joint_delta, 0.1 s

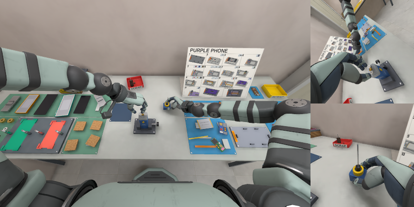R joints 93 46 50 109 -4 19 -30, 518 -75 34, 1 71 -70, 100 -2 0, 28, tips 13 19 104, 20 59 105, 5 60 105, -8 35 48. L joints 153 21 18 128 -9 -17 -68, 392 74 184, 0 0 -100, -23 97 0, 18, tips 13 -24 105, 20 -54 105, 5 -55 105, -8 -34 56. Torso joints 750. Base. Head 0 55. Camera 126 -1 622, 57 0 -82, 0 -100 0

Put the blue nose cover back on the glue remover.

R509502501506507501506485t504534486i498481494m500483493r500501499 L499500500500500500500499t500500500i500500500m500500500r500500500 E501500
